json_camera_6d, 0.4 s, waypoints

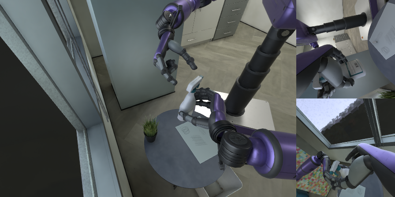R 173 -125 724, 63 77 -13, -76 58 -29, 74, tips 26 14 217, 27 151 219, 11 76 127, -17 71 110, -38 69 100. L 225 49 781, -57 -19 80, -75 51 -42, 93, tips 27 -23 218, 37 -141 220, 8 -144 219, -22 -134 212, -48 -140 191. Camera 1413, -4 -66 -75
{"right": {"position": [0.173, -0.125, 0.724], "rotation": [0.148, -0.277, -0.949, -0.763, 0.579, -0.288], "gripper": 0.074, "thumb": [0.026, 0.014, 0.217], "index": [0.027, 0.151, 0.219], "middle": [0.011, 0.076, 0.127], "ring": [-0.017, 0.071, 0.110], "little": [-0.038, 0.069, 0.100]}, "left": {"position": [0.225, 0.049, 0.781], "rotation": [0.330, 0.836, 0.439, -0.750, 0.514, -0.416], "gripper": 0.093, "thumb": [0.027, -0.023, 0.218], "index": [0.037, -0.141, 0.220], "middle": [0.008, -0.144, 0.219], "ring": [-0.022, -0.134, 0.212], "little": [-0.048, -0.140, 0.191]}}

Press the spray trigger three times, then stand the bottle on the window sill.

{"right": {"position": [0.139, -0.167, 0.731], "rotation": [0.148, -0.279, -0.949, -0.759, 0.583, -0.290], "gripper": 0.071, "thumb": [0.026, 0.015, 0.218], "index": [0.026, 0.149, 0.219], "middle": [0.011, 0.076, 0.129], "ring": [-0.017, 0.070, 0.116], "little": [-0.037, 0.069, 0.104]}, "left": {"position": [0.162, 0.071, 0.750], "rotation": [0.399, 0.778, 0.485, -0.590, 0.623, -0.513], "gripper": 0.078, "thumb": [0.025, -0.057, 0.213], "index": [0.036, -0.122, 0.217], "middle": [0.008, -0.129, 0.216], "ring": [-0.022, -0.133, 0.212], "little": [-0.048, -0.141, 0.191]}}
